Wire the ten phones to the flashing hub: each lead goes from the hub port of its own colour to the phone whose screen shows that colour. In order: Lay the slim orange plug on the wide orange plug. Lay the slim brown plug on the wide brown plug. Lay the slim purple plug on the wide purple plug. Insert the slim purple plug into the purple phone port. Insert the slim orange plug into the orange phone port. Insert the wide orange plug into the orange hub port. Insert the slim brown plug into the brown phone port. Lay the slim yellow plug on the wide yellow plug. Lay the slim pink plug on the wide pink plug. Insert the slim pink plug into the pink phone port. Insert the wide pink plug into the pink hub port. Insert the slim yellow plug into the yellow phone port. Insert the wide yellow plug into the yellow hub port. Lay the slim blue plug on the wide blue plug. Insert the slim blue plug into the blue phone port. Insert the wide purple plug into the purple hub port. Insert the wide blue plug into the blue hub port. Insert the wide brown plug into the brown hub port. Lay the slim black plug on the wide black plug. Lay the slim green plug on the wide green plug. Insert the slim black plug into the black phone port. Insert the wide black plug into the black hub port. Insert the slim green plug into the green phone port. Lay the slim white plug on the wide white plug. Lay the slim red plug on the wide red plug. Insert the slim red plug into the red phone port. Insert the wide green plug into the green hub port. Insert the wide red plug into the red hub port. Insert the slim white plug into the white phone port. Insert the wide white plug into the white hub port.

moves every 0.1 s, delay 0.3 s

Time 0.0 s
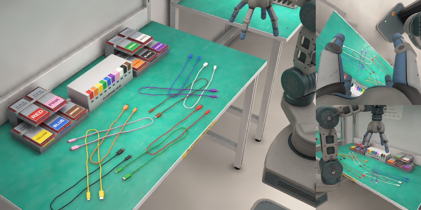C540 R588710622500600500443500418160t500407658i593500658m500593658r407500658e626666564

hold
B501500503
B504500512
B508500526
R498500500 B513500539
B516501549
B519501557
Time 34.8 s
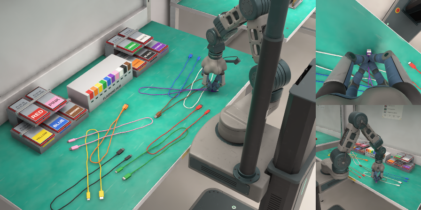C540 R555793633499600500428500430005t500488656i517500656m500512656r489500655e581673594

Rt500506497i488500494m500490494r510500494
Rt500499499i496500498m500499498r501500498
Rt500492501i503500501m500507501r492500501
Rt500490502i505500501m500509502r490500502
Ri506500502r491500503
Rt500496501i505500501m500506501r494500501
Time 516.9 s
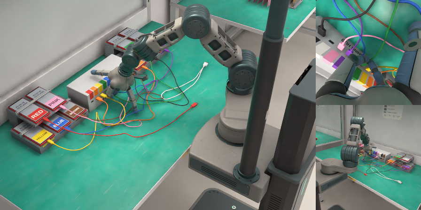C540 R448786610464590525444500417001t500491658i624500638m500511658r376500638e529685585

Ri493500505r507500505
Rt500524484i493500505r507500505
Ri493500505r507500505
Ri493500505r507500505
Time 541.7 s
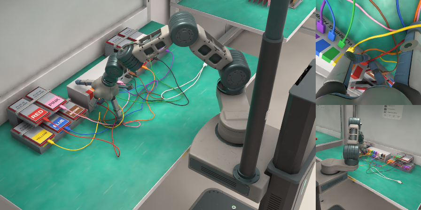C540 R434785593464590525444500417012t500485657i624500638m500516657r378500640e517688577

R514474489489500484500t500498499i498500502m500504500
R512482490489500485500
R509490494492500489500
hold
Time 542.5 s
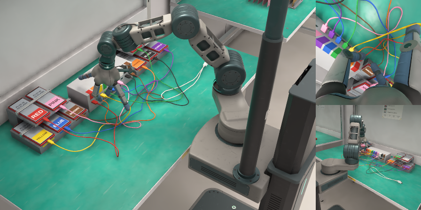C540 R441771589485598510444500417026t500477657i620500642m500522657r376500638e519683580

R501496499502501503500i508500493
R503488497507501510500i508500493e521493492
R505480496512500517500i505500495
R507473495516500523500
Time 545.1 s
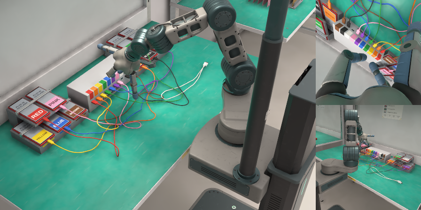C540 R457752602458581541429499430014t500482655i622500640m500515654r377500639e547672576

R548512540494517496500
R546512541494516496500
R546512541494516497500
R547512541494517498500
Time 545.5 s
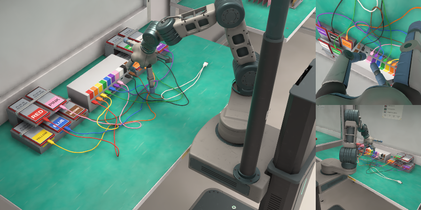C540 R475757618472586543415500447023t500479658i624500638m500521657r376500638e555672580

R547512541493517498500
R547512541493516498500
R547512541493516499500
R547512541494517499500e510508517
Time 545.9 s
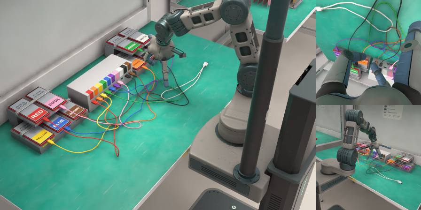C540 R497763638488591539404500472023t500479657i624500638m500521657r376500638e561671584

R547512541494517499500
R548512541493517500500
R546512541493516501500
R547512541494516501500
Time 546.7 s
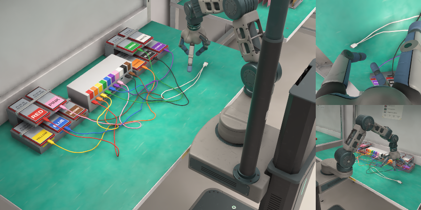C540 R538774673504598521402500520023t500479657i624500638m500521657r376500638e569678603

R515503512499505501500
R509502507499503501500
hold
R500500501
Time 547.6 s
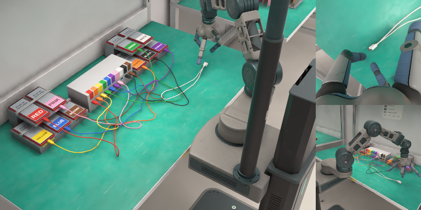C540 R553778687505599513408500538023t500479657i624500638m500521657r376500638e573685616

R493529482500498499500
R494534486
R497530493500499500500
R499520498
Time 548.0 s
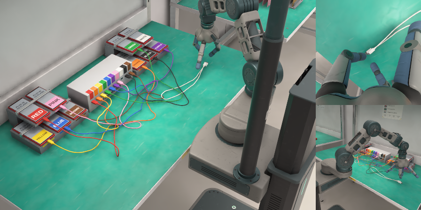C540 R552783682506599513407500537023t500479657i624500638m500521657r376500638e573685615

R500512499
R500506500
R500503500
hold
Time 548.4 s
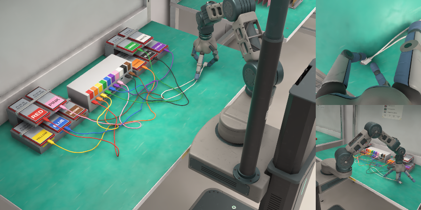C540 R551794680506599513407501536023t500479657i624500638m500521657r376500638e571688617

hold
Rt500505500m500495500
hold
R500500500t500505500m500495500
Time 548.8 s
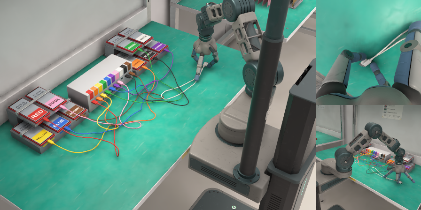C540 R551796680506599513407500536023t500479657i624500638m500521657r376500638e570689618

Rt500505500m500495500
Rt500505500m500495500
Rt500505500m500494500
Rt500505498m500491496
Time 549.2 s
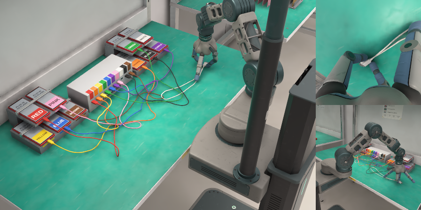C540 R550795680506599513407500536014t500484657i624500638m500517658r376500638e570689618

R500501500500500500500t500505497i498500501m500491495r502500501
Rt500508496i497500502m500488494r503500502
Ri496500504m500488494r504500504
Rt500509496i496500504m500486494r504500504
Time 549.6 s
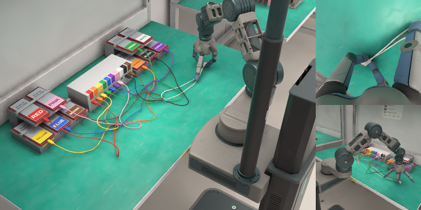C540 R550795680505599513407500536008t500487658i624500638m500515658r376500638e570689618

Ri494500505m500485493r506500505
Rt500510495i494500505m500484492
Rm500483491r504500503
Rt500511494i494500505m500482490r505500503
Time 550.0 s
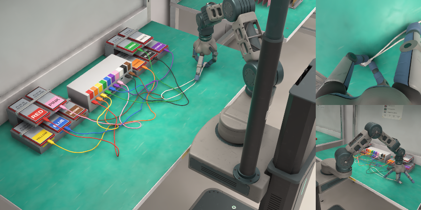C540 R550795680505599513407500536007t500488658i621500641m500514658r381500642e570689618

R500498501501499500500t500512493i495500504m500481489r505500503
R496486501501497500500t500513493i496500503m500480488r504500503
R489475502501490500500t500513493m500479488
R470471506501475500500t500514493i497500502m500477487
R454475509501461500500t500514492i496500503m500476486
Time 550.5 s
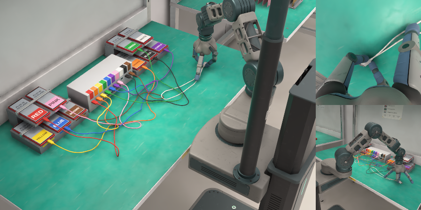C540 R550795680505599513407500536006t500488657i619500643m500514658r388500648e571688618

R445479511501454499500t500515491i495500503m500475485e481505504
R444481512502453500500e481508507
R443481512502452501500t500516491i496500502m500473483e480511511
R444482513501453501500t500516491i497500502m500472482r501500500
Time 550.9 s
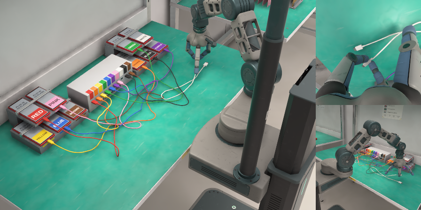C540 R539784682500599515400500502006t500489657i614500646m500514658r390500649e568686615

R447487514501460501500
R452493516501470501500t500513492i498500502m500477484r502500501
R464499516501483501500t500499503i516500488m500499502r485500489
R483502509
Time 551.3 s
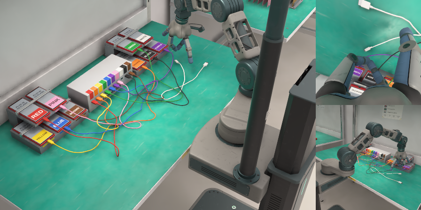C540 R514776687489599513422500437000t500494654i609500649m500507655r390500649e558690620

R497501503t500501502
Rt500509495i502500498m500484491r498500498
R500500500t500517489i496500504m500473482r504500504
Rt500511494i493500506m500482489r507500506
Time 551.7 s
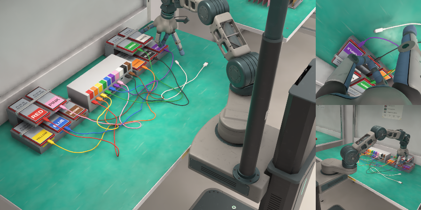C540 R499775692486598510444500417000t500492657i619500642m500509658r381500642e549697627

Rt500507495i495500504m500486491r505500504
Rt500498498i499500500m500496495r501500500
Rt500487500i505500496m500510499r495500495
Rt500483501i507500494m500517501r493500494
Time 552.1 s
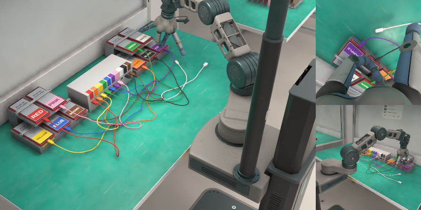C540 R499775692485598510443500418000t500494657i619500642m500507658r381500643e549697627

hold
Rm500509501
Rt500499500r499500499
hold
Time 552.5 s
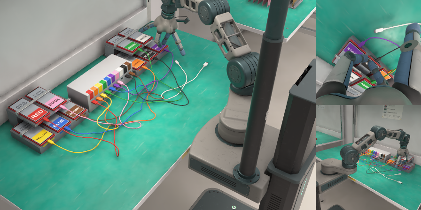C540 R499775692485598510443500418013t500483656i621500640m500515656r379500640e549697627

R502496499
R506487496
R513482491499500498500t500501500m500499500
R523485484497500496500
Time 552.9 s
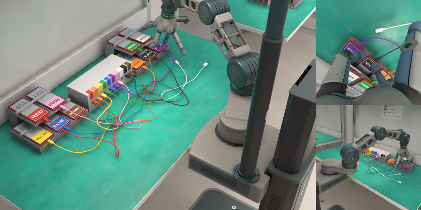C540 R499775692485598510443500418028t500477657i624500638m500524657r376500638e549697627

R531490478496499495500
R537494474495500493500
R536497474494500493500
R529499478495500494500
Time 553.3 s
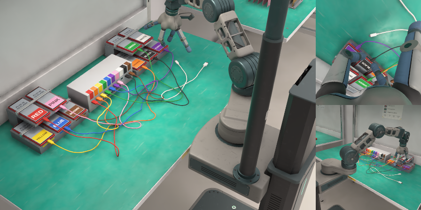C540 R506769687489599508443500418026t500477657i624500638m500523657r376500638e553692623

R522499484496500495500
R514499490
R508500495499500498500
R504500497
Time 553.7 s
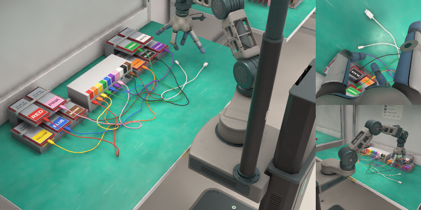C540 R521767677497600502443500418026t500478657i624500638m500523657r376500638e560686617

R501500499499500499500
hold
hold
hold
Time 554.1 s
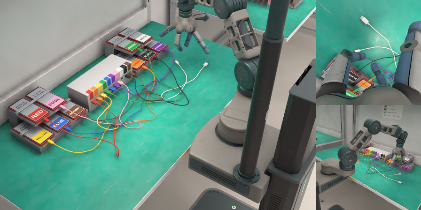C540 R524767675500600500443500418026t500478657i624500638m500523657r376500638e562684615

hold
Rt500493503i497500502m500507503r503500503
Rt500472507i489500509m500528507r511500509
Rt500452505i479500515m500552505r522500515
Rt500442498i475500516m500560498r526500516
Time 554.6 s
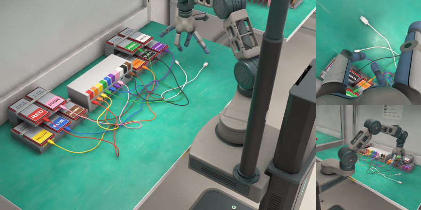C540 R524767675500600500443500418026t500477657i624500639m500523657r376500638e561684616

Rt500457493i480500511m500545493r520500511
Rt500477494
hold
hold
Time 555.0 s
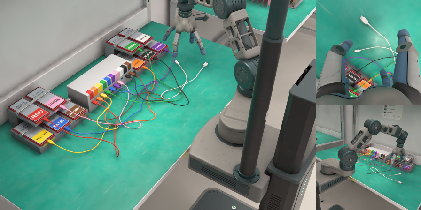C540 R524767675500600500443500418138t500420662i602500654m500577663r399500654e561684616

R500500500500505500500t500503500i495500501m500497500r505500501
R500500500500511500500t500512500i487500500m500488500r513500500
R500501501500516500500m500488500r512500500
R499502501500519500500t500511499i490500499m500489499r511500499e501503501
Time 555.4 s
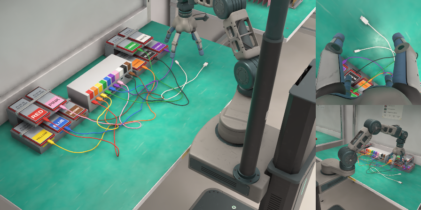C540 R524767675500600500443500418160t500406658i594500657m500593657r406500657e561684616

R499502501500523500500t500511500i489500500m500490500r511500500
R500502501500527500500t500512500i488500500m500489500r512500500
R499502501500528500500t500512500i488500500m500488500r512500500
R499503501500528500500t500511500i489500500m500489500r511500500
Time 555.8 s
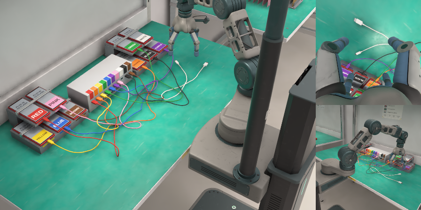C540 R524768675500600500424500435138t500421657i580500658m500579658r420500657e561685616

R500503501500528500500t500512500i489500500m500489500r512500500
R499502501500528500500t500512500i488500500m500489500r512500500
R499502501500529500500t500512500i489500500m500489500r512500500
R499503501500529500500t500512500i488500500m500488500r512500500
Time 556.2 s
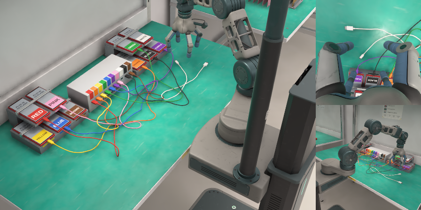C540 R524769676500600500404500472110t500436658i566500658m500565658r434500658e560685617

R499503501500528500500t500512500i488500500m500488500r512500500
R499502501500528500500t500512500i488500500m500488500r512500500
R500502501500528500500t500513500i488500500m500487500r512500500e500502501
R500503501500528500500t500513500i487500500m500487500r513500500
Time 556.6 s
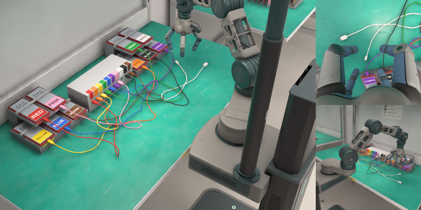C540 R523770676500600500401500514081t500452658i552500658m500552658r449500658e559684617

R500503501500529500500t500513500i487500500m500487500r513500500
R499502502500529500500t500512500i487500500m500487500r513500500
R499502501500528500500t500506500i487500500m500487500r513500500
R499503501500528500500t500504500i494500500m500494500r506500500
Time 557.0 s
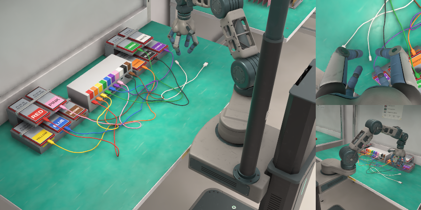C540 R523771677500600500412500548053t500466658i540500658m500539658r462500658e559685617

R499502501500528500500i494500500m500494500r505500500
R499502501500528500500t500506498i492500497m500492497r508500497
R500502502500529500500t500501499i498500499m500498499r502500499e500502502
R499503501500529500500i499500500
